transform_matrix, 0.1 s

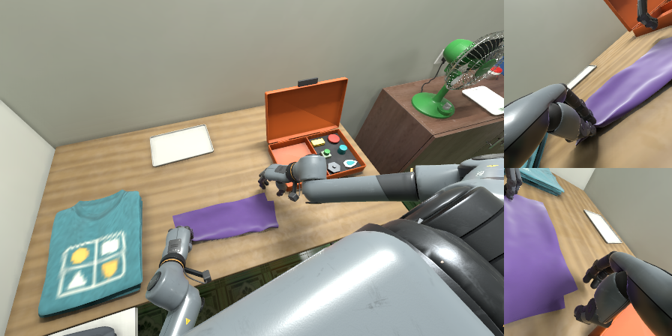R 443 -293 55, 1 2 -100, 90 44 1, 42, tips 17 17 123, 26 76 124, 6 76 124, -15 76 121. L 420 35 26, 30 -10 -95, -90 31 -32, 0, tips 16 -40 125, 24 -54 125, 6 -52 126, -13 -48 121. Base. Camera 114 -35 755, 52 -28 -81, -47 -88 0
right matrix: -0.440 0.898 0.008 0.443 0.898 0.440 0.015 -0.293 0.010 0.014 -1.000 0.055; gripper: 0.042; thumb: 0.017 0.017 0.123; index: 0.026 0.076 0.124; middle: 0.006 0.076 0.124; ring: -0.015 0.076 0.121
left matrix: -0.328 -0.896 0.300 0.420 -0.945 0.313 -0.099 0.035 -0.005 -0.316 -0.949 0.026; gripper: 0.000; thumb: 0.016 -0.040 0.125; index: 0.024 -0.054 0.125; middle: 0.006 -0.052 0.126; ring: -0.013 -0.048 0.121
base: 0.000 0.000 0.000

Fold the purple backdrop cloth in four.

right matrix: -0.286 0.958 0.011 0.440 0.958 0.286 0.014 -0.299 0.010 0.014 -1.000 0.056
left matrix: -0.327 -0.897 0.298 0.420 -0.945 0.312 -0.099 0.035 -0.004 -0.314 -0.949 0.025; thumb: 0.018 -0.060 0.118; index: 0.023 -0.044 0.122; middle: 0.006 -0.045 0.122
